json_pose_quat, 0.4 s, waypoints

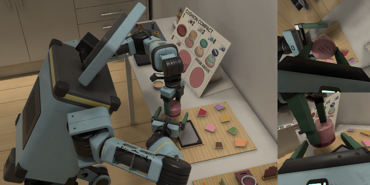R 456 -36 80, 57 83 0, 83 -56 -1, 110. L 455 -39 115, 0 -1 -100, 77 64 0, 71. Base. Camera 74 -1259 1196, 15 77 -61, 97 -23 -5
{"right": {"position": [0.456, -0.036, 0.080], "rotation": [0.334, -0.628, -0.326, -0.623], "gripper": 0.110}, "left": {"position": [0.455, -0.039, 0.115], "rotation": [0.003, 0.427, 0.904, -0.002], "gripper": 0.071}, "base": [0.000, 0.000, 0.000]}

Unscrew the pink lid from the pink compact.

{"right": {"position": [0.456, -0.035, 0.080], "rotation": [0.334, -0.627, -0.326, -0.624]}, "left": {"position": [0.455, -0.039, 0.110], "gripper": 0.061}}
